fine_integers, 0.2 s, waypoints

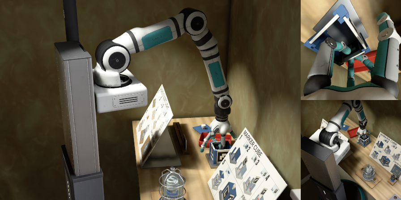R 576 35 66, 3 9 -100, 25 96 9, 12, tips 0 -14 132, 91 -30 144, 9 11 133, -8 11 133, -91 -29 144. Base. Camera -295 -1444 994, 31 87 -38, 94 -34 -2
57577,3508,6565,4022,30966,1436,1165,0,-1417,13212,9119,-2958,14392,859,1068,13331,-829,1080,13285,-9128,-2943,14402,0,0,0

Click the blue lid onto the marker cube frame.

57576,3502,6594,4021,30965,1439,1676,0,-1643,13212,10719,-3458,13392,1028,1285,13274,-998,1297,13228,-10628,-3443,13402,13,1,-3
